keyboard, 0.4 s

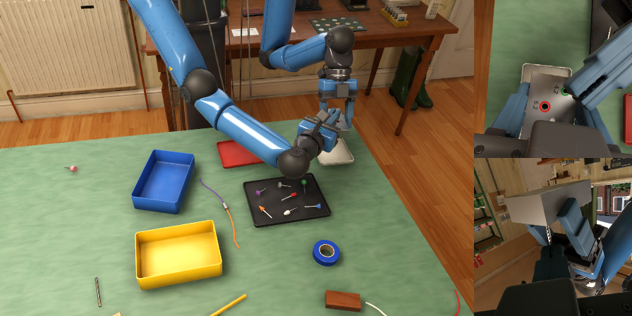R 266 607 819, 58 -1 82, -82 0 58, 3. L 283 655 844, 4 90 -43, -100 0 -8, 60. Base. Camera 1608, 1 68 73, 100 -1 0

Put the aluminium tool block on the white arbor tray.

R> d1 f9 x2 L> x10
